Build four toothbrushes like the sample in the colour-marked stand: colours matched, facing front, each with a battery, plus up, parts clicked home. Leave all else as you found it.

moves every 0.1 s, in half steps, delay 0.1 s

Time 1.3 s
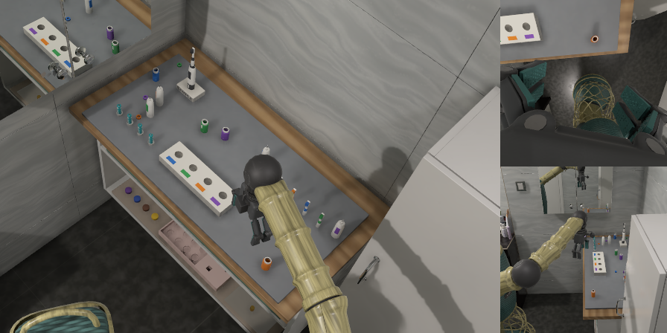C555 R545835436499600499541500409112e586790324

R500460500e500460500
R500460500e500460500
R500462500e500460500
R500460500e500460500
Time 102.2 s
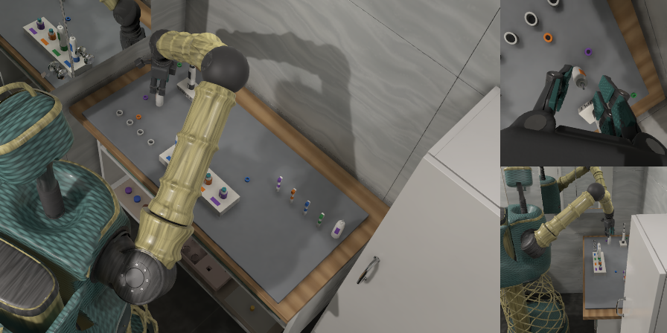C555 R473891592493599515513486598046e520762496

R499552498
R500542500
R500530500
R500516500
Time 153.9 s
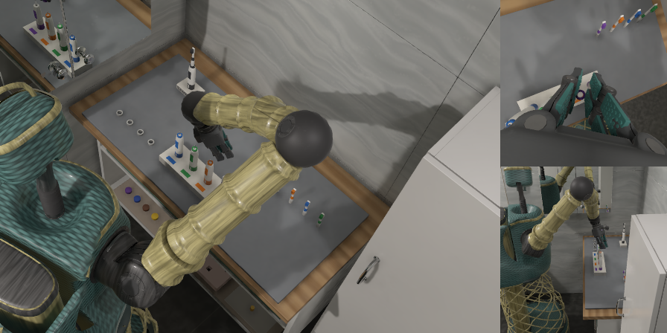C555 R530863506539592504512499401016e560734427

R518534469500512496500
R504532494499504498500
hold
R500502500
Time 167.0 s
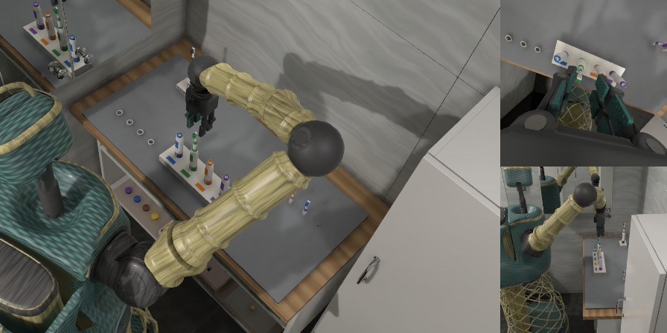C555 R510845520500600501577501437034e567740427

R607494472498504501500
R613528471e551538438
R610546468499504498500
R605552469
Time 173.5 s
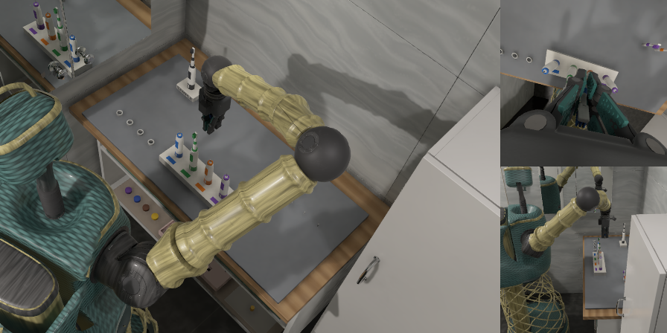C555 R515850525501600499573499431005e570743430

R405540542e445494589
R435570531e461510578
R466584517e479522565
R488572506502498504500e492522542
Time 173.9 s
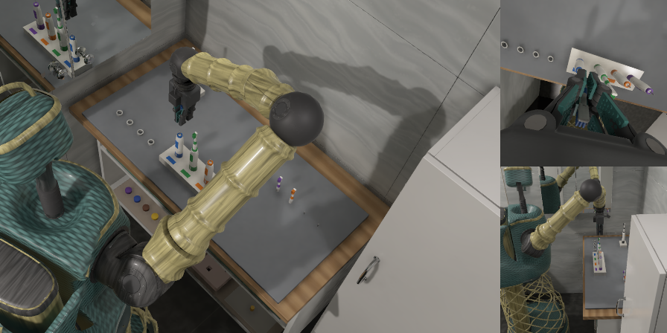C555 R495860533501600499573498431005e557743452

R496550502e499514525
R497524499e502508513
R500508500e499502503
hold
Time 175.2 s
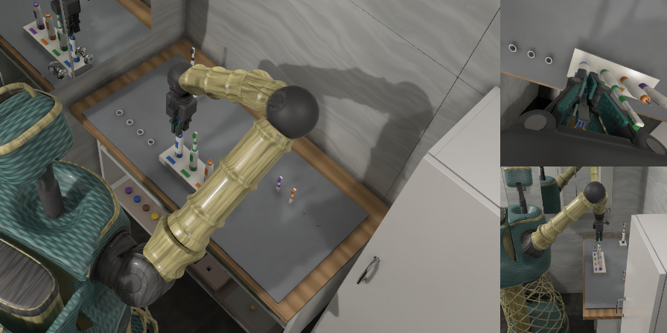C555 R494871533500600500575500434005e557746455

R498524501
R500526500
R500526500
R500522500
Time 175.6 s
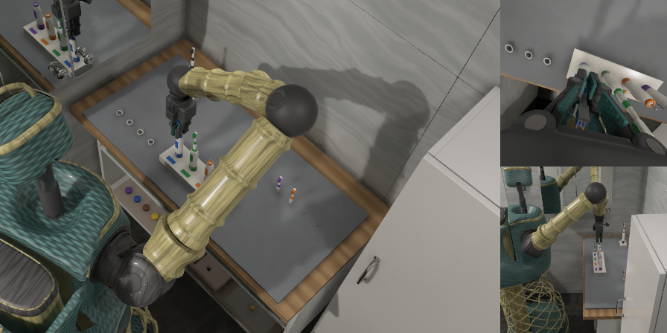C555 R494874533500600500575500434005e557747457

R500524500
R502522499
R502514499
R502504499
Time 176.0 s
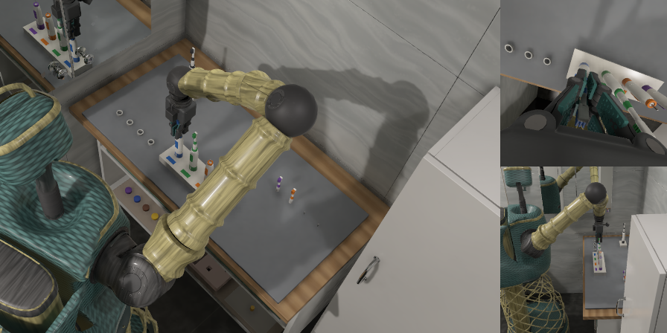C555 R494874533500600500575500434005e557747458

R500498500
R498494501
R498498501
R500504500
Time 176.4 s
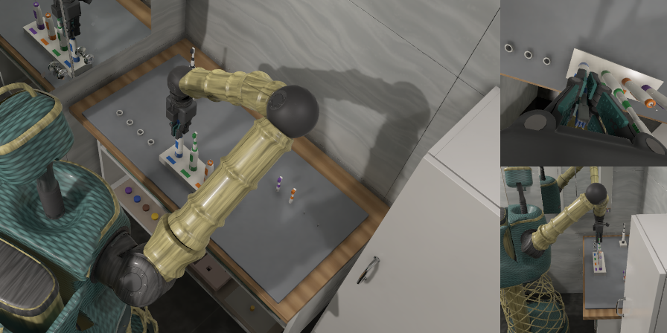C555 R494874533500600500575500434005e557748457

R500506500
hold
hold
R500504500500500500528
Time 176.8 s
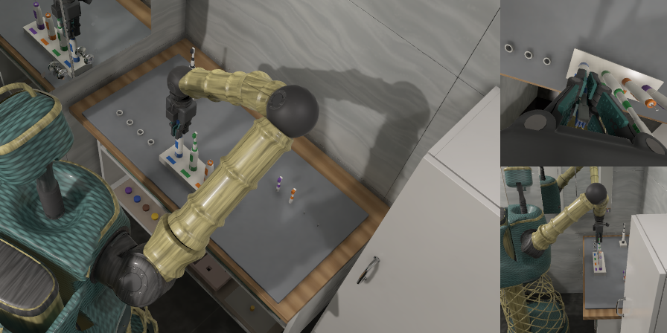C555 R494874533500600500575500434005e557748457

hold
hold
hold
hold
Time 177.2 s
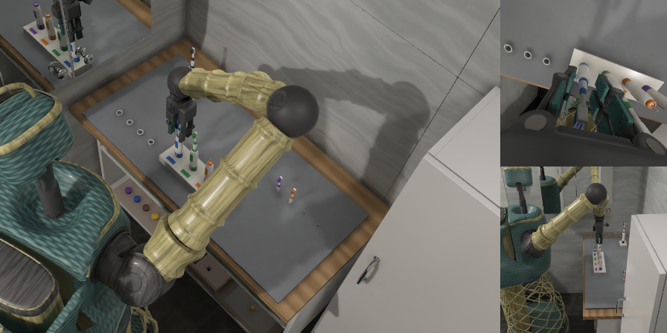C555 R494875533500600500575500434034e558748457

hold
R500486500
R500462500e497482481
R500432500
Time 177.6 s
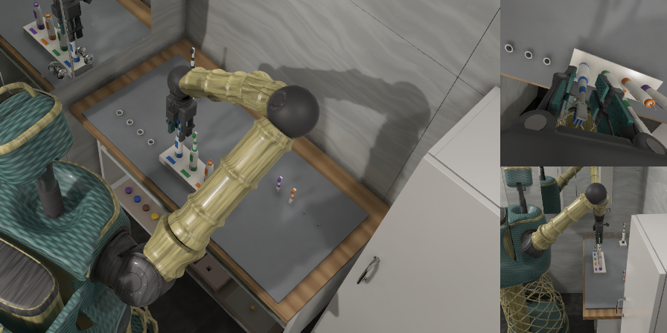C555 R494873533500600500575500434034e558748457

R497402499
R507386496e505468439
R522384491499502498500
R549406482
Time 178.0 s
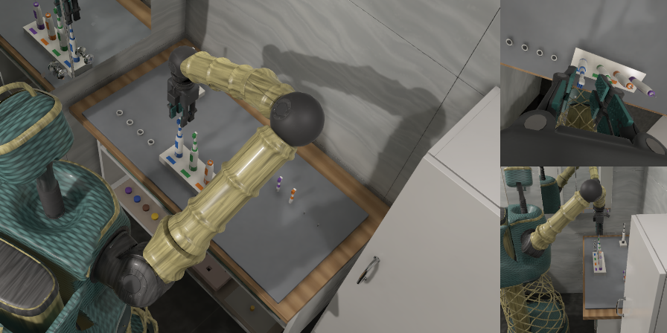C555 R496851533500600500575500434034e558741447

R584448471500504500500
R609490462e561520422
R614522459498504501500e560528429
R608540460499506498500
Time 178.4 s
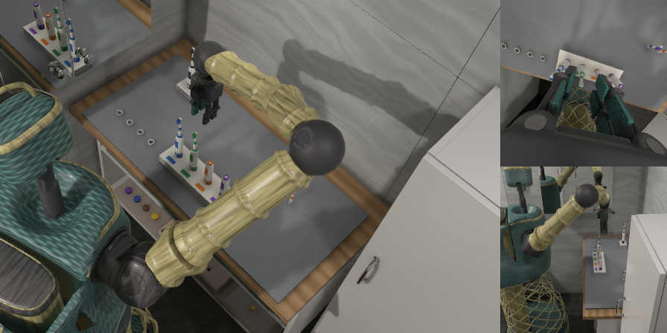C555 R514842526499600501573501432034e568741429

R605550464
R605554464499504498500
R606556461499506498500e549544446
R604556462499506498500e543542444
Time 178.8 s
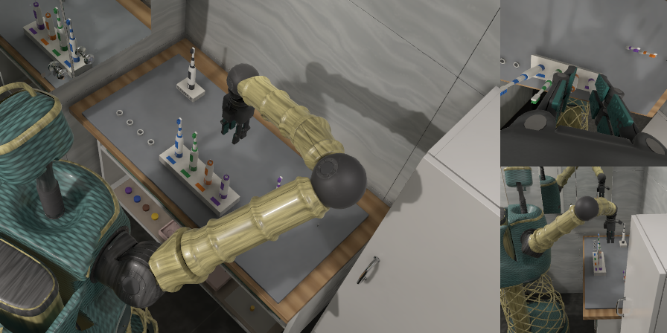C555 R537853518500600500571501429034e581751416

R602556463499504498500e541546445
R604556462499504498500e540550446
R607556463499504498500e538550447
R603556465499504498500e533550451
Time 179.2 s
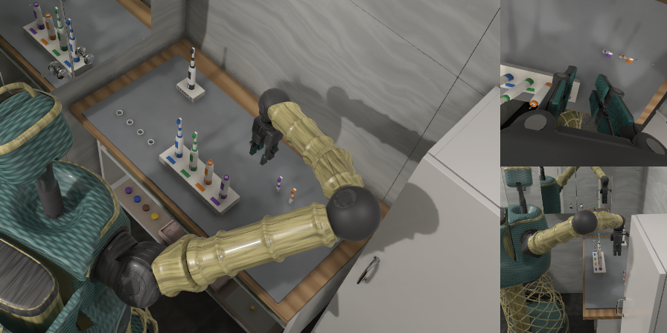C555 R560865510499600500568501427034e591762403

R601560464499504498500e531550455
R593564466499504498500
R582568471
R559564479501502497500
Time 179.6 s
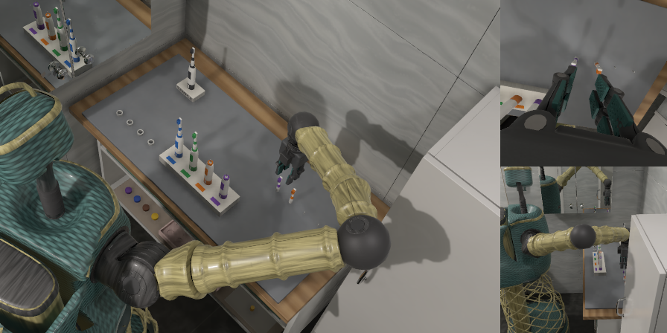C555 R581878502499600500566500425034e598773393

R530552489
R508530498
R500512500
hold
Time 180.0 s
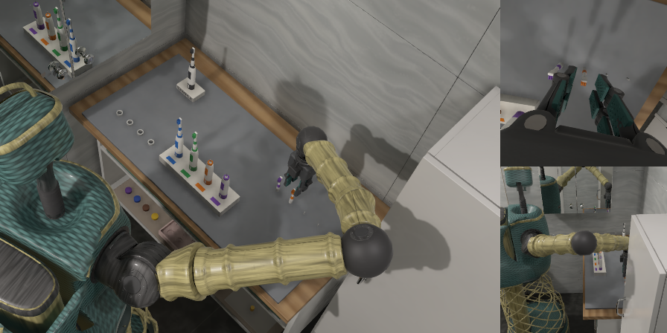C555 R588888500500600500566500425034e601779391

hold
R498500501
R498510501500496500500
R500528500500488500500
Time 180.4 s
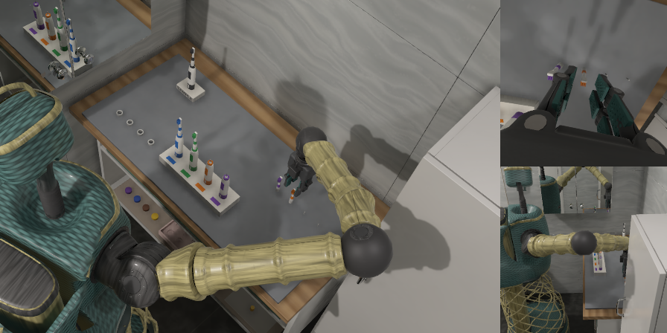C555 R588888500500600500566500425034e601779391

R502546499500488500500
R500560500500494500500
R500564500
R499560498
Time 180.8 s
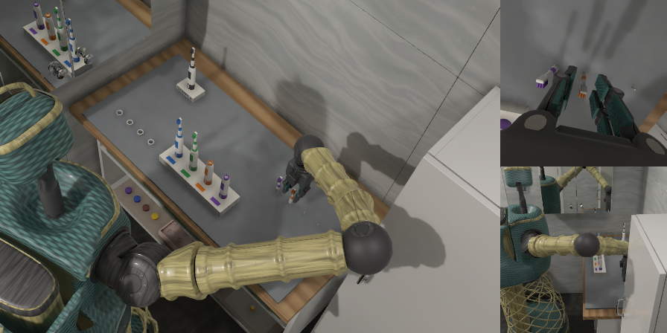C555 R588901500500600500571500429034e603784396

R499550498
R498536501500500500500
R498520501
hold
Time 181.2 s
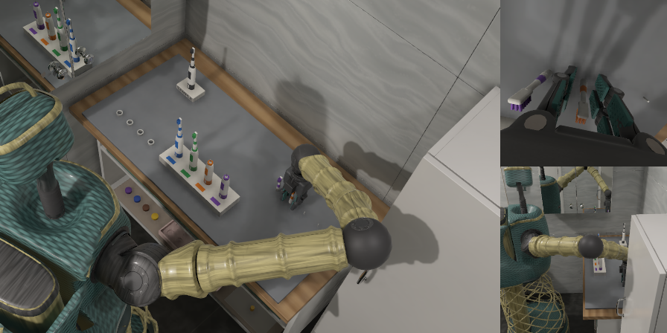C555 R588909500500600500571500429034e604786399

hold
hold
hold
R498500501500500500466
hold
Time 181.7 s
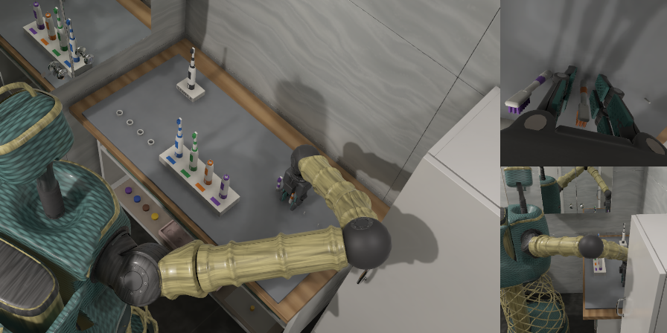C555 R588910500500600500571500429034e604787399

hold
hold
hold
hold
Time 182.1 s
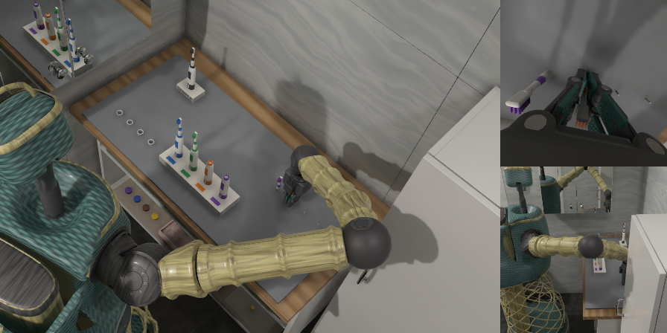C555 R588910500500600500571500429005e604787400

R500486500
R500464500
R489438501
R475410504
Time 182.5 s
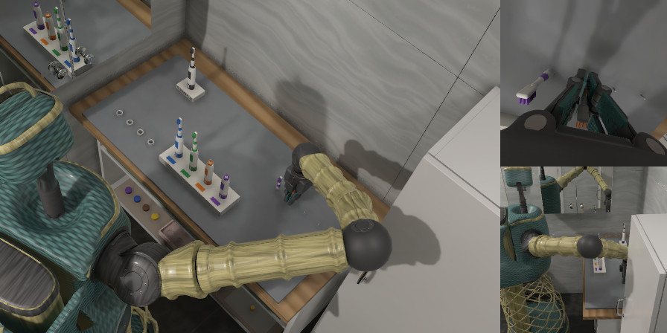C555 R588902500500600500571500429005e603784396

R454400508
R433408510e477448498
R416420512
R405430513
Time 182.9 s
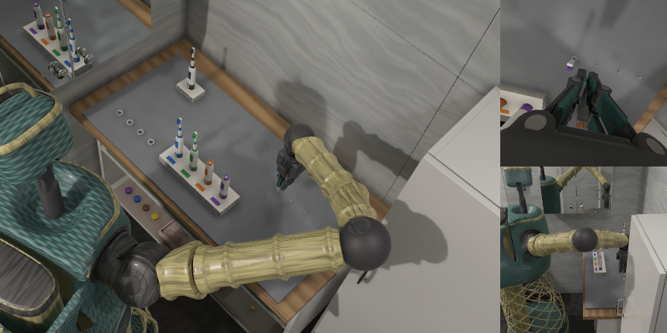C555 R577884501500600501571500429004e600777394

R396440513
R393448515
R389454516
R389458516
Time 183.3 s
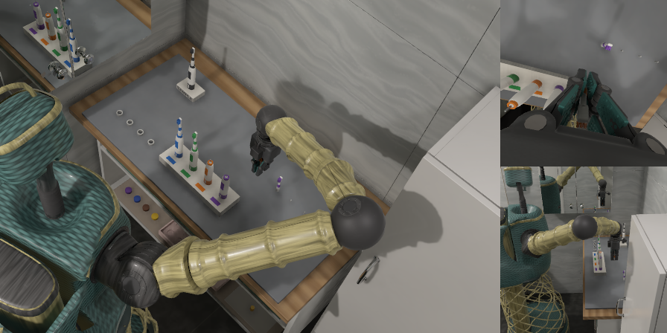C555 R555872504501600500571499429004e593765400

R387460515e457448551
R387464515e454448555
R392480513e456456559
R404502514
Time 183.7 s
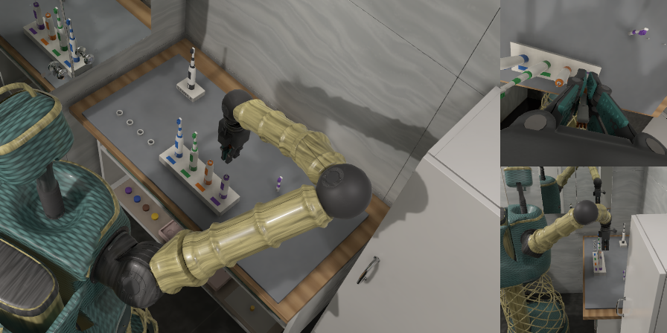C555 R530863507501600500571499429004e584754412

R433520510
R469532505
R492530502
R500516500
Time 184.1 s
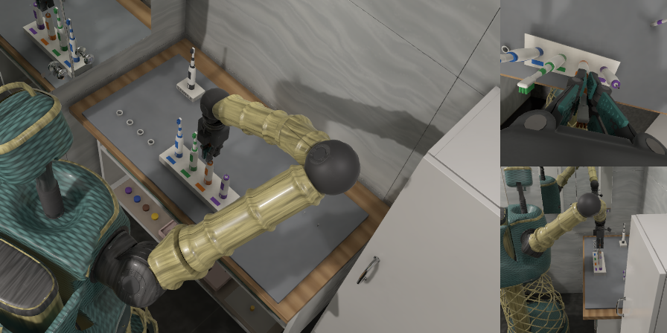C555 R519868509501600499571499429004e578750423

hold
hold
hold
R500502500500506500500
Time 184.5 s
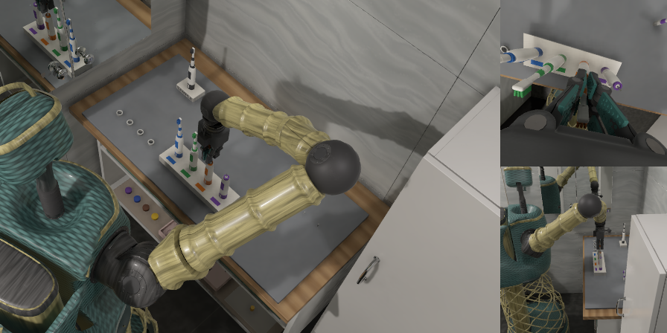C555 R519869509500600500571500429004e578750424

R500502500500512500500
R500502500500516500500
R502504499500514500500
R502508499500508500500
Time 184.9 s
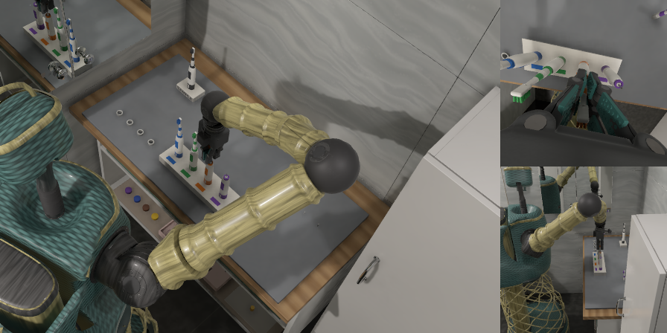C555 R519870509500600500563500422004e577750424

R500510500
R498516501
R498520501
R500526500
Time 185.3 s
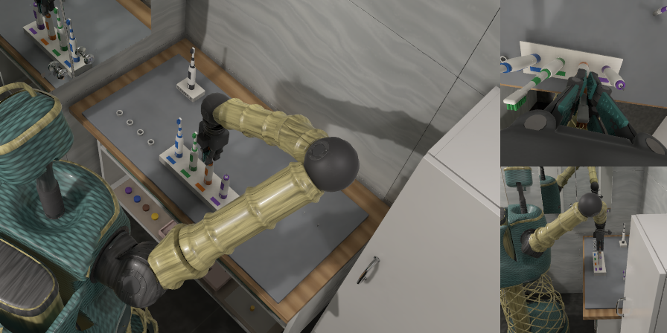C555 R519872509500600500562500422004e577750425

R500526500
R500528500
R500528500e497504515
R502526499
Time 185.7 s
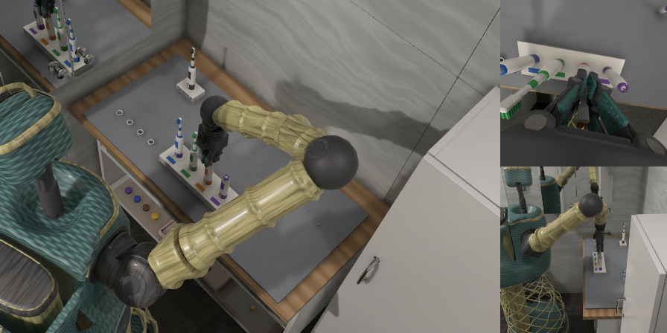C555 R519875509500600500562500422004e578751427

R502524499
R502516499
R502506499
R502498499
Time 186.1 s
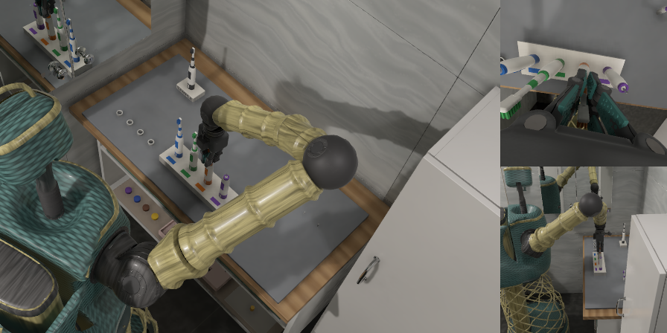C555 R519875509500600500562500422004e577750427

R500496500
R500500500
R498506501
hold
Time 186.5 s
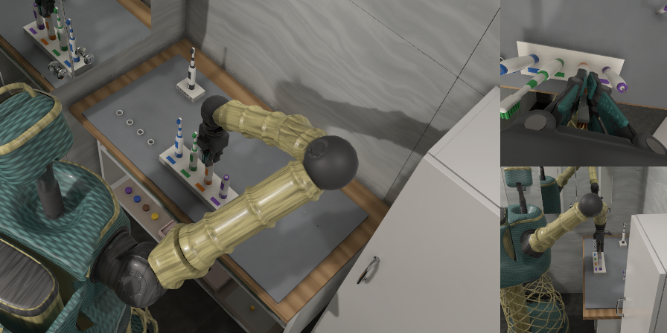C555 R519875509500600500562500422004e577750427

hold
R500504500500500500528
hold
hold
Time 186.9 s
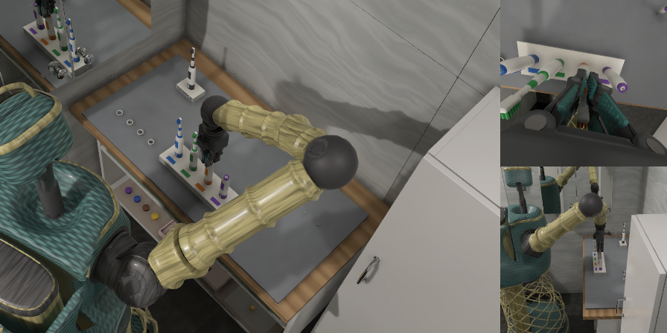C555 R519875509500600500562500422014e577750427

hold
R499496498
R499478498
R500456500
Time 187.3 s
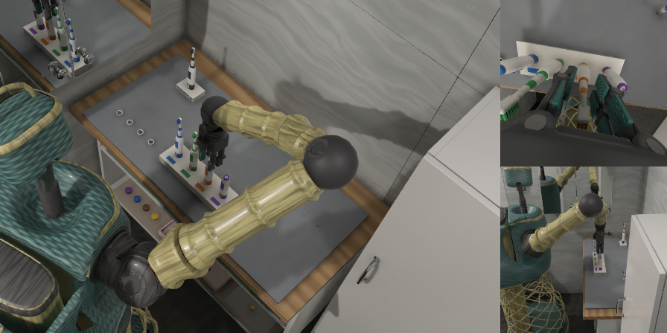C555 R519874509500600500562500422034e577751427

R498426501
R500402500e493474447
R509392500e494476440
R523398502e501486441
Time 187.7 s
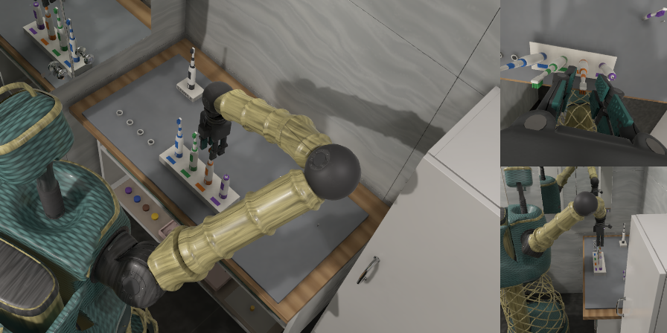C555 R520857509500600500562500422034e577747418

R557436502500498500500e518510448
R591478503500496500500e534530453
R605520503498496501500
R603546503497496499500
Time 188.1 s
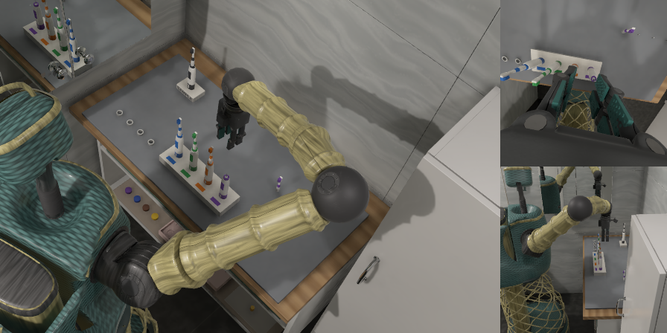C555 R534846509500600501564501423034e580748406

R596562503499496498500
R591568503
R591572503501498497500
R589574502501496497500
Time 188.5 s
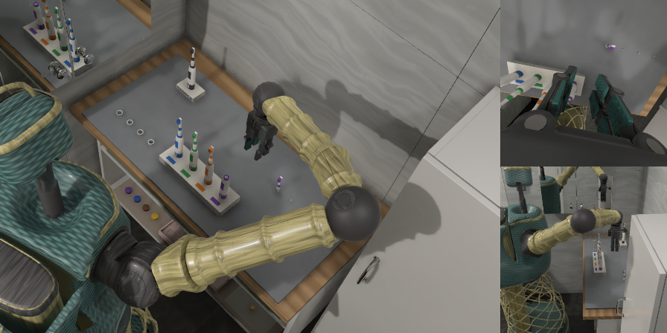C555 R555859510499600500566500424034e590760402

R582580503499496498500e525542501
R575584502499496498500e522538507
R562584502
R543578500502498499500
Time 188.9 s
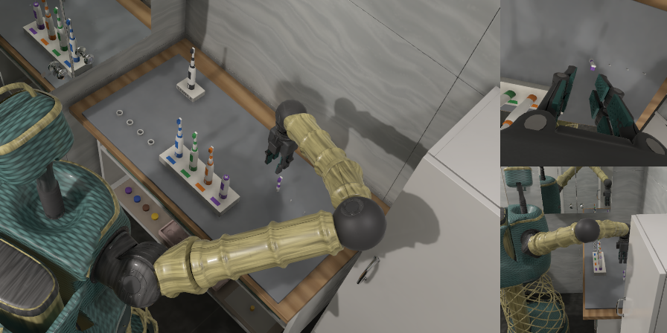C555 R572876510500600499568500426034e595770402

R522562500
R509542500
R500522500
hold
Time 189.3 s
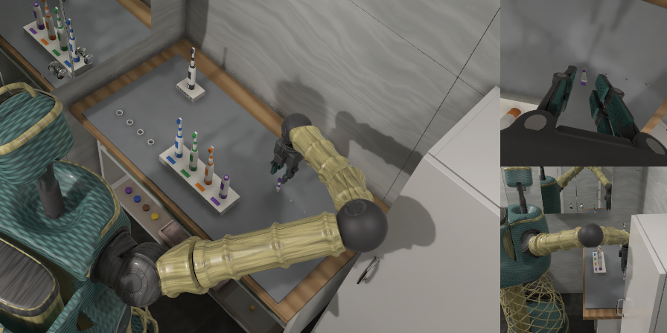C555 R577888510500600500568500427034e599776404

hold
hold
R500518500499494498500
R503538501499490498500
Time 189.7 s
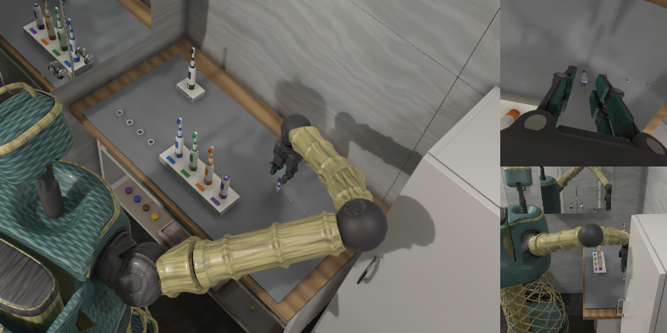C555 R577888510500600500569500427034e599776405

R503554501500492500500
R500562500
R499562498
R498556501
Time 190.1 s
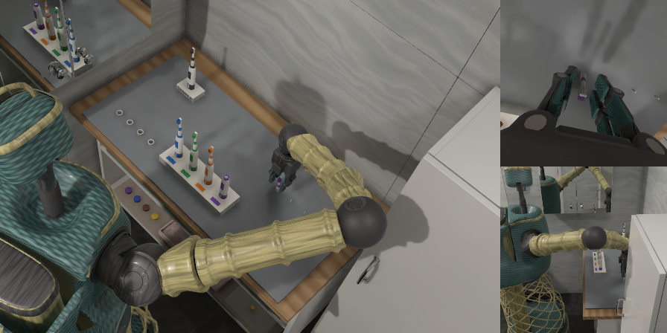C555 R578902510500600500572500431034e600781410

R498542501
R500528500
R499512498
hold
